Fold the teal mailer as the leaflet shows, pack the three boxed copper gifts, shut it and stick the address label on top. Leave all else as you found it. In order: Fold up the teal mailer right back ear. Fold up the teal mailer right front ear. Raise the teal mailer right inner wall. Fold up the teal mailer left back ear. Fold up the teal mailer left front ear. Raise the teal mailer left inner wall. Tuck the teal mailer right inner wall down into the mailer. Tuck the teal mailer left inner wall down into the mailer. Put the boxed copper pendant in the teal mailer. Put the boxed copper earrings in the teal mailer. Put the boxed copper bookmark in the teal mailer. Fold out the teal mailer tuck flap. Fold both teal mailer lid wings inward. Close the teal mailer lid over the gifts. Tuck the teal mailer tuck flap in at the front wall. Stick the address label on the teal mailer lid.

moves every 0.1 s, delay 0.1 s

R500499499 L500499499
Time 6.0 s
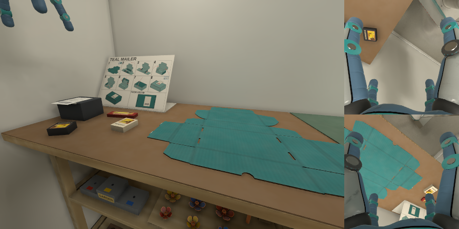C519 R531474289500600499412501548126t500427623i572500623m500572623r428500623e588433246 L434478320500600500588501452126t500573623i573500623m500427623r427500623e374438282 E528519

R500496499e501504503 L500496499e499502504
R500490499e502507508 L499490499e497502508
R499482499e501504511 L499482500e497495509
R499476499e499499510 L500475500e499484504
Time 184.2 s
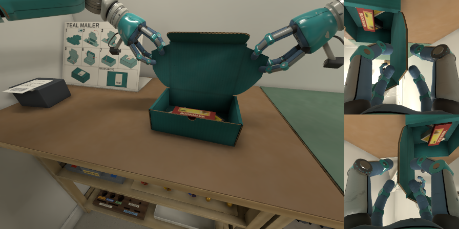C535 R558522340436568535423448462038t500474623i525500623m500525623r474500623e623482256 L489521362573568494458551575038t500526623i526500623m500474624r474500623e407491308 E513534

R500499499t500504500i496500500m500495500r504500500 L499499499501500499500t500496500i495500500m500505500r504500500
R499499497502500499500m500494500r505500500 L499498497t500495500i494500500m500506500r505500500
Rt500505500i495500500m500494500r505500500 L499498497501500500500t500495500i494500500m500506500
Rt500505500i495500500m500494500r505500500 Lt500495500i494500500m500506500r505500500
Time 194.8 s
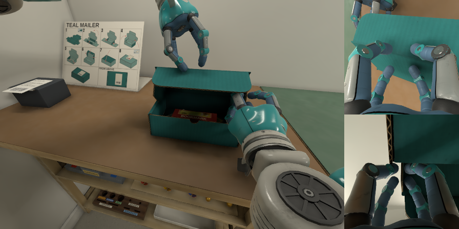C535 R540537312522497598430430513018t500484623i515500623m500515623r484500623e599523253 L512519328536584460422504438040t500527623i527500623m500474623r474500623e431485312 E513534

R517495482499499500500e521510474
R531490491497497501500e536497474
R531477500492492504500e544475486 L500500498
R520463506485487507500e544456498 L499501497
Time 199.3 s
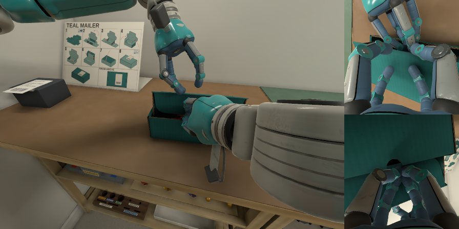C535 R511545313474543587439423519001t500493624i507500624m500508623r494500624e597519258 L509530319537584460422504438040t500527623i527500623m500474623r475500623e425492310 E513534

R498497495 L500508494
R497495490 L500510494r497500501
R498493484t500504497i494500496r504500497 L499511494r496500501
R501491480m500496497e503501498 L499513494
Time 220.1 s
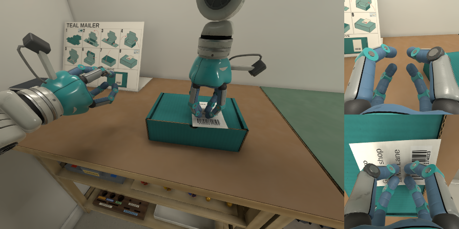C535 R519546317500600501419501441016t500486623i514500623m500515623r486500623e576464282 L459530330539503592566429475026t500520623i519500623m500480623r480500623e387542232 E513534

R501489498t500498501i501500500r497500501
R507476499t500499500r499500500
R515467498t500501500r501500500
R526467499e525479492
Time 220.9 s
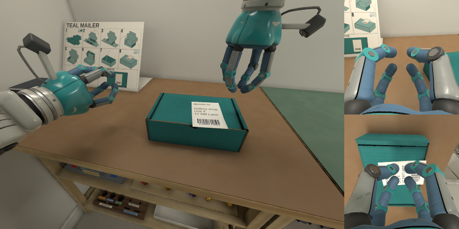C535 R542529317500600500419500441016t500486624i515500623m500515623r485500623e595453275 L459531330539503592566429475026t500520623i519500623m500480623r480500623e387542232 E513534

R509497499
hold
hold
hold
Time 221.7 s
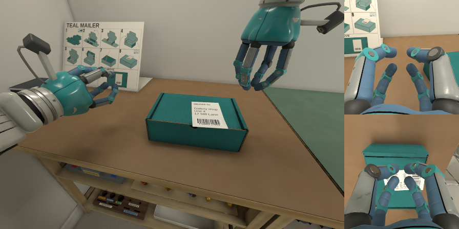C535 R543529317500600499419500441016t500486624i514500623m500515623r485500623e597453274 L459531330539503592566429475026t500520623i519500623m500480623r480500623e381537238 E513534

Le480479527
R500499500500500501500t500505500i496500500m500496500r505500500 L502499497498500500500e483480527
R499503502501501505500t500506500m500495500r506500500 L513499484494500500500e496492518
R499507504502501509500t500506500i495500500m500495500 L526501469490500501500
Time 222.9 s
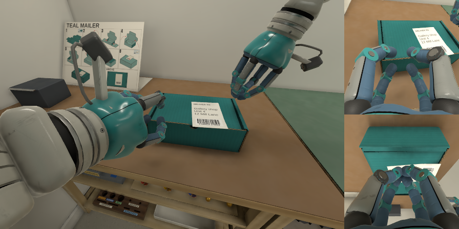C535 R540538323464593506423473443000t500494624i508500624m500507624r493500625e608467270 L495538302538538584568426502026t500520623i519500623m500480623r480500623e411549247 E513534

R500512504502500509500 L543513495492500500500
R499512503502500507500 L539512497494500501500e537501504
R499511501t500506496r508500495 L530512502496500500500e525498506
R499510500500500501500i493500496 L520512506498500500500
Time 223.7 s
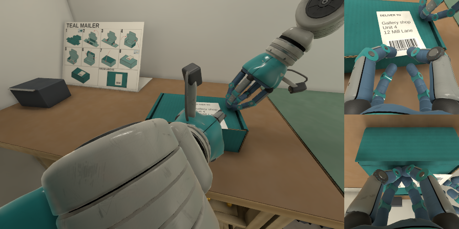C535 R539546325454588508426466442000t500494624i507500624m500507624r493500624e610475268 L515546302538546580568428509026t500520623i519500623m500480623r480500623e430551250 E513534

Rt500526480i466500470m500466470r536500468
Rt500527478i465500468m500466468r537500466
R500500499t500527478i465500468
R500502499t500527479
R500504500t500524482i469500473m500470473r533500471
R499505500t500518487i476500482m500477482r526500480
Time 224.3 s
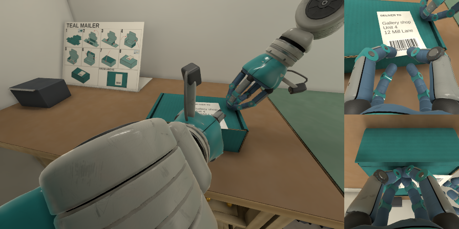C535 R540546325454588508426467442000t500496623i506500623m500505622r494500624e610476268 L515546302538546580568428509026t500520623i519500623m500480623r480500623e430551250 E513534

R499506499t500518488r526500481
Rt500526479i466500468m500467469r536500466
hold
R499505499
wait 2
L500499501
L500499504
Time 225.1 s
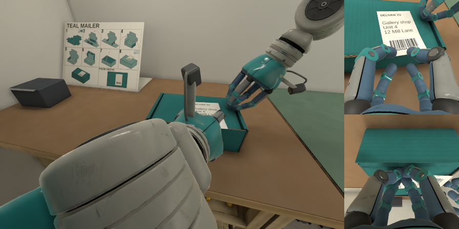C535 R540546325454588508426467442000t500496623i506500623m500505622r494500624e610476269 L515546302538546580568428509026t500520623i519500623m500480623r480500623e430551250 E513534

L500500506
L500500506
L501499506
L501498506
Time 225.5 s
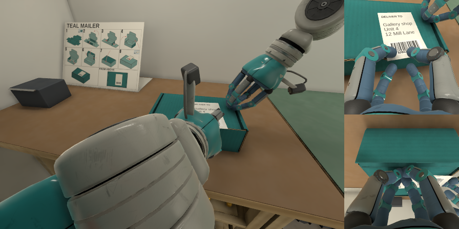C535 R540546325454588508426467442000t500496623i506500623m500505622r494500624e610476269 L515547305538546580568428509026t500520623i519500623m500480623r480500623e430551251 E513534

L501498505
L501499505
L500499500
hold
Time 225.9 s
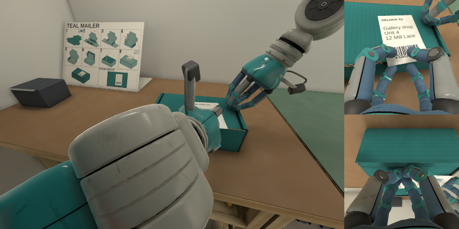C535 R540546325454588509426467442000t500496623i506500623m500505622r494500624e610476269 L515546306538546580568428509026t500520623i519500623m500480623r480500623e430550252 E513534

hold
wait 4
L500498500
L500497500
L501495500
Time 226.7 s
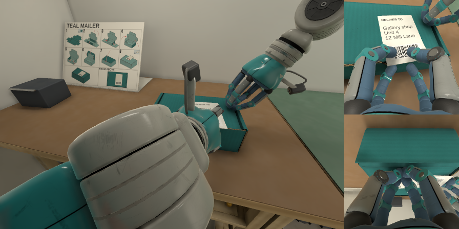C535 R539546325454588509426467442000t500496623i506500623m500505622r494500624e610476269 L515546306538546580568428509026t500520623i519500623m500480623r480500623e430550252 E513534

L501493501
R500505499 L500493501
L500494502
L500494503
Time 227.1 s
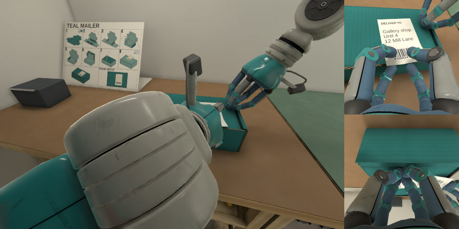C535 R539546325454588508426467442000t500496623i506500623m500505622r494500624e610476269 L516544306538546580568428509026t500520623i519500623m500480623r480500623e431550253 E513534

L501494503
L501495504
L502496505
L503498505
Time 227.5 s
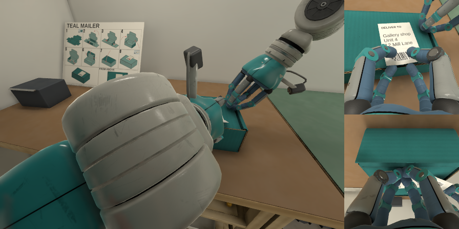C535 R540546325454588508426467442000t500496623i506500623m500505622r494500624e610476269 L516542308538546580568428509026t500520623i519500623m500480623r480500623e433550254 E513534

L503498505
hold
hold
hold
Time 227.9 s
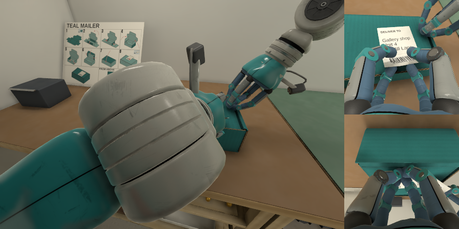C535 R539546325454588508426467442000t500496623i506500623m500505622r494500624e610476269 L517542310538546580568427509026t500520623i519500623m500480623r480500623e434549255 E513534

L502500500t500495500i496500500m500504500r505500500
L503500500
L504499500t500495500i495500500m500505500r505500500
L503500500t500495500i495500500m500505500r505500500
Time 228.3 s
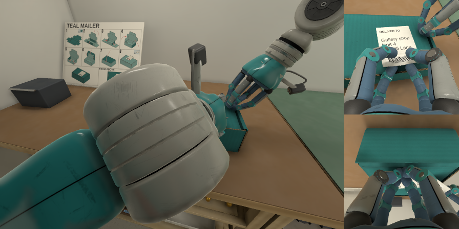C535 R539546325454588508426467442000t500496623i506500623m500505622r494500624e610476269 L518542310538546580568427509019t500516623i516500623m500483623r484500623e435549255 E513534

L503501500t500495500i495500500m500505500r505500500
L502501500t500495500i495500500m500505500r505500500
L501501500t500495500i495500500m500505500r505500500
L500501500t500495500i495500500m500505500r506500500
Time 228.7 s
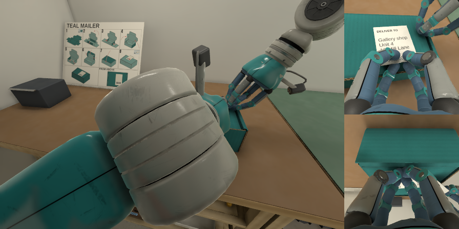C535 R539546325454588508426467442000t500496623i506500623m500505622r494500624e610476269 L519543309538546580568427509008t500509623i510500623m500488623r489500623e435549255 E513534

L500502500i495500500m500501500r506500500
L500502501t500501500i494500500r502500500
Lt500497498i496500498m500505498r505500498
Lt500491495i489500493m500512494r512500493
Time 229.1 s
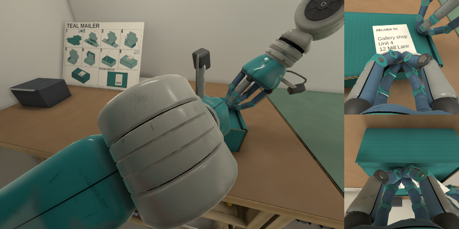C535 R540546325454588509426467442000t500496623i506500623m500505622r494500624e610476269 L519543309538546580568427509006t500509624i508500625m500490623r492500624e435549255 E513534

Lt500486492i483500488m500518490r518500488
Lt500485491i481500486m500519488r521500486
Li481500487m500519488
L500499501
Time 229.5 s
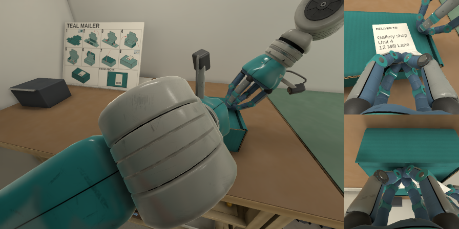C535 R539546325454588509426467442000t500496623i506500623m500505622r494500624e610476269 L519543309538546580568428509000t500507623i506500623m500493622r493500623e435549254 E513534

R500506498
hold
hold
L500497501
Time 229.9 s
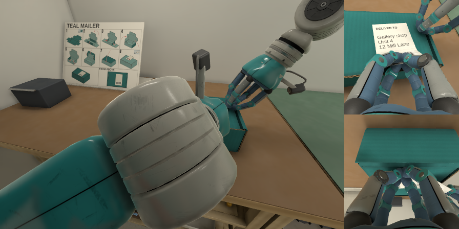C535 R539546325454588509426467442000t500496623i506500623m500505622r494500624e610476269 L519544309538546580568428509000t500506623i506500623m500493622r493500623e435549254 E513534

L500494501
L500493502
L500494502
L500494502
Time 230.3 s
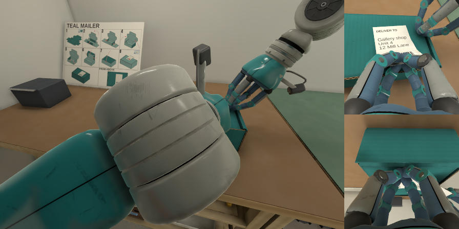C535 R539546325454588509426467442000t500496623i506500623m500505622r494500624e610476269 L519541310538546580568428509000t500506623i506500623m500493622r494500623e436549255 E513534

L500493503
L500493503t500488493i484500489m500515490r517500488
L500494503t500491494i487500492m500511493r514500491
L500494502
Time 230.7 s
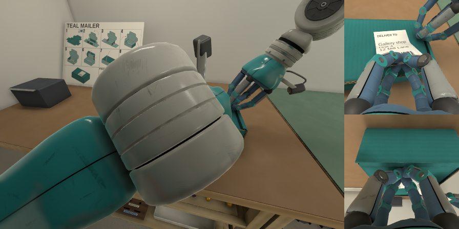C535 R539546325454588509426467442000t500496623i506500623m500505622r494500624e610476269 L519539311538546580568427509000t500506623i506500623m500493622r494500623e437549256 E513534

L500494502t500491495
L500494502t500490494i486500491m500513492
L500493501t500488493i484500489m500514491r517500489
R500505498 L500493500t500486492i481500487m500517489r519500487
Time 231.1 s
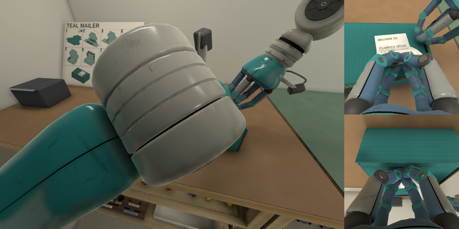C535 R539546325454588509426467442000t500496623i506500623m500505622r494500624e610476268 L519537312538546580568428510000t500507623i506500623m500493622r493500623e438548257 E513534

Ri466500469
L499497499t500488493i484500489m500516490r516500489
Lt500491494i487500492m500512493r513500492
hold
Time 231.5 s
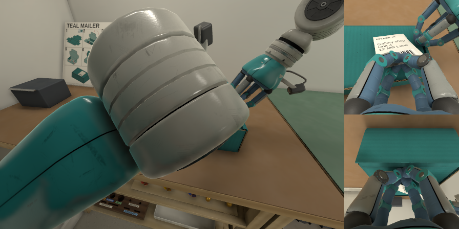C535 R539546325454588509426467442000t500496623i506500623m500505622r494500624e610476269 L519536312538546580568427509000t500506623i506500622m500493622r494500623e438548257 E513534

Rt500524481i467500471m500468471r535500469 L500499502500501500500e497499505
Rt500514490i479500484m500480484r523500482 L499497505500503500500
Rt500498497i498500496m500499496r503500495 L498495508500504500500
Rt500489500i508500500m500509500r492500499 L499496510500505500500
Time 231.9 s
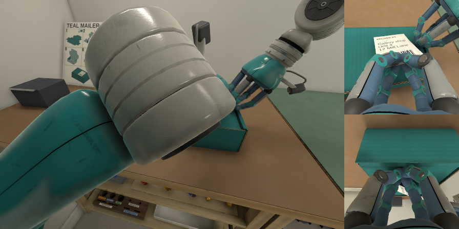C535 R539546325454588508426467442000t500496622i507500622m500506622r493500623e610476269 L519535314541546579569428507000t500507623i506500623m500493622r494500623e436547260 E513534

R500502500499500499500t500490501i508500501m500509501r492500500 L499498511500505500500
R499494501499500496500 L499501510500504500500
R496489503499500493500t500491504i507500503 L500504506500503500500
R492489506499500491500 L499507502
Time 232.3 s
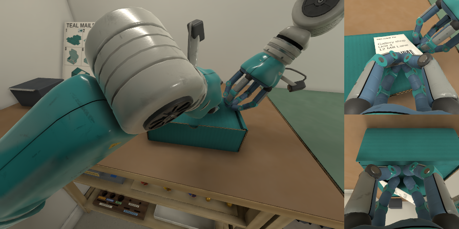C535 R538544326458591507424470442015t500486623i514500623m500514623r486500623e607473270 L519536318546546576569428503000t500507623i506500623m500493622r494500623e433546263 E513534

R490491507498500490500t500499500i501500500 L499509498
R490494506498500490500 L499509496
R491495506498500489500 L499509496
R491495506498500489500 L500508497
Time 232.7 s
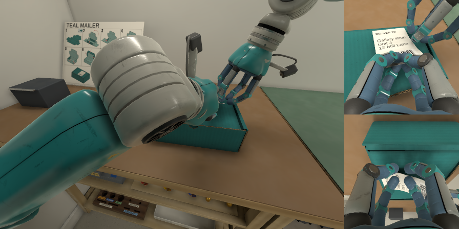C535 R535542329473596504420480443017t500485623i515500623m500515623r485500623e597469276 L518540317546546576569428503000t500507623i506500623m500493622r494500623e431547261 E513534

R490495507498500489500 L500506497
R490496507498500489500 L499505497
R489497507498500489500 L499504498
R486499507499500489500
